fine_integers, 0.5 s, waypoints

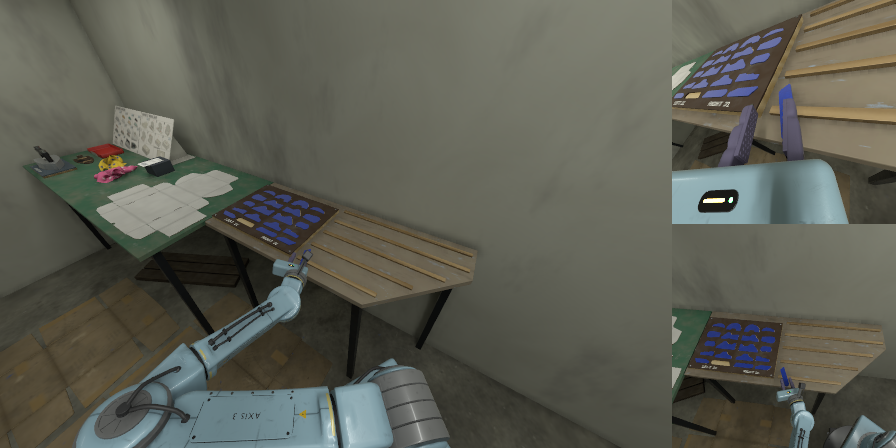R 537 13 58, 81 -56 -16, -58 -79 -20, 31. Head -26 38. Camera 18 147 621, 71 -35 -62, -44 -90 0
53719,1297,5831,20326,-8715,18509,3116,-4555,6633

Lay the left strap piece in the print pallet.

55106,849,6471,21974,-17552,15438,3117,-4551,6635
